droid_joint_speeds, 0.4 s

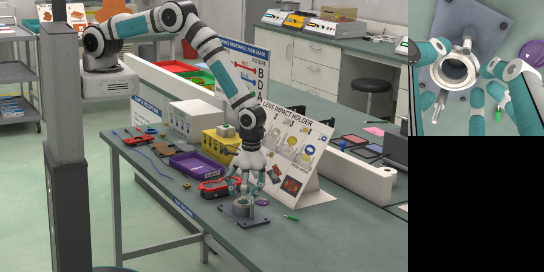R joints 56 65 76 0 39 -33, 414 -516 77, 0 0 -100, 93 -38 0, 45, tips 0 -54 147, 19 -6 147, 12 17 147, -9 15 149, -61 -17 148. Torso joints 855. Base. Camera -374 -2093 861, 35 88 -32, 93 -36 2

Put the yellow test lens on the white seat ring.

[0.00, -0.18, 0.10, 0.00, 0.09, 0.00, 0.71, 0.000, 0.004, -0.002, 0.000, 0.000, 0.000, 0.000, 0.000, 0.000, -0.008, 0.006, 0.001, 0.000, -0.005, -0.002, 0.000, 0.000, 0.000, 0.000]
